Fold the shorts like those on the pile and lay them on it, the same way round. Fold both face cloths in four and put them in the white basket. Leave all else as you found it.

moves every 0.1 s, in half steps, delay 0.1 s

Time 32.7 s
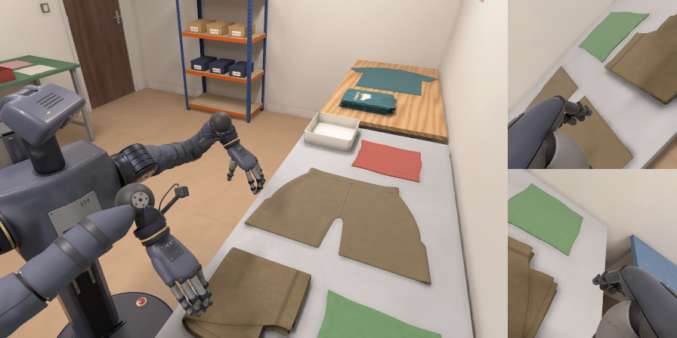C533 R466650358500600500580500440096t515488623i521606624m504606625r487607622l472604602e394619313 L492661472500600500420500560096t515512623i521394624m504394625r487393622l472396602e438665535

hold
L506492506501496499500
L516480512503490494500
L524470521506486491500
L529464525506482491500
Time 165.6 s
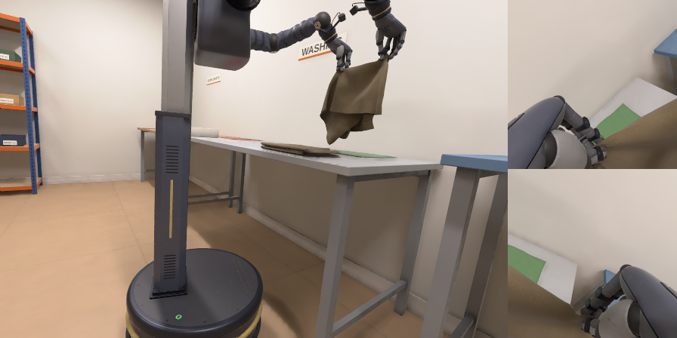C509 R613428472507599510594490533000t512536624i521550625m505552626r487548622l472549609e560396383 L596429522512599497406510467000t518463625i522448626m505449625r487453622l473451610e519387582

B500500475
B500500484
R499498504500498500500 L497498503 B500500492
B496500498
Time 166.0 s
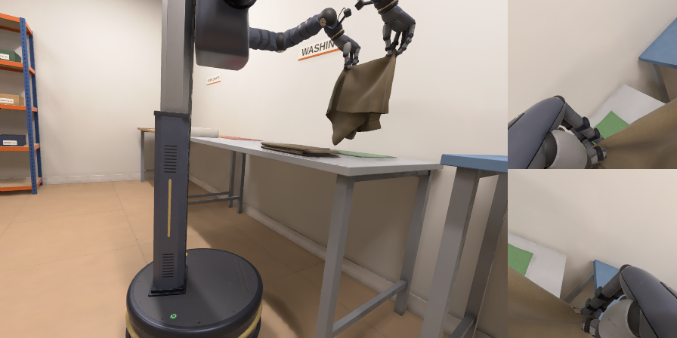C509 R613428464508599510595490528000t512536624i521550625m505552626r487548622l472549609e555396378 L598429515512599496405510472000t518463625i522448626m505449625r487453622l473451610e524388578

B486500500
B473500500
B462500500
B452500499
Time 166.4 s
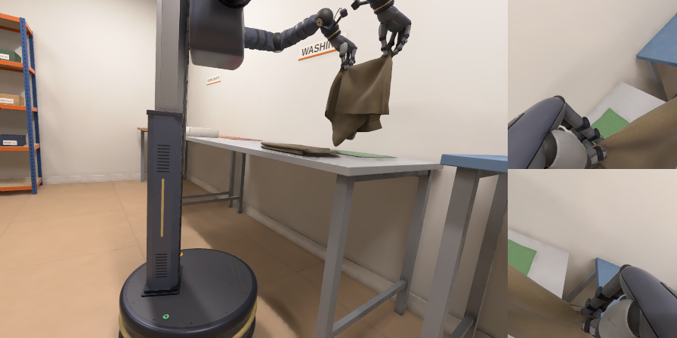C509 R605429462507599510595491528000t512536624i521550625m505552626r487548622l472549609e545396376 L590429513511599496405510472000t518463625i522448626m505449625r487453622l473451610e514388576

B444500499
B439500498
B436500498
B437500498
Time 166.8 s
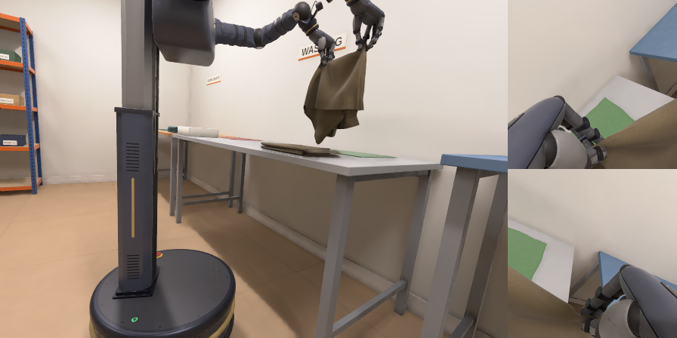C509 R578428456508599510596490528000t512536624i521550625m505552626r487548622l472549609e519396370 L563428507512599496404510472000t518463625i522448626m505449625r487453622l473451610e490388571

B440500498
B445500498
R500500500 B453500499
B464500499
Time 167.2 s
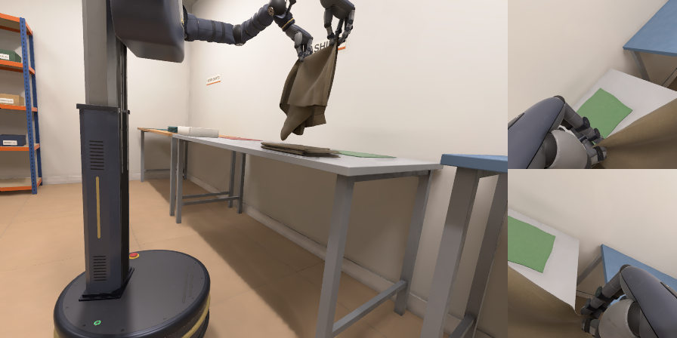C509 R553428450508599510596490527000t512536624i521550625m505552626r487548622l472549609e496397365 L539428501512599496404511473000t518463625i522448626m505449625r487453622l473451610e467388565

B475500499
B488500500
B497500506
B501500517
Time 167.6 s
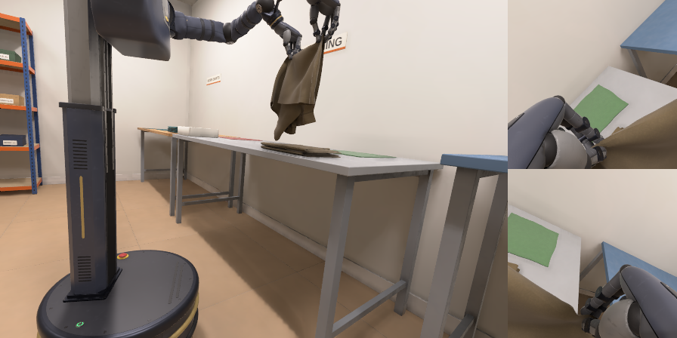C509 R547428449508599510596490528000t512536624i521550625m505552626r487548622l472549609e489396364 L532428500512599496404511473000t518463625i522448626m505449625r487453622l473451610e460388564

B501500533
R497498505 L497498505 B500500547
L492496508 B500500559
R494496507 B500500566
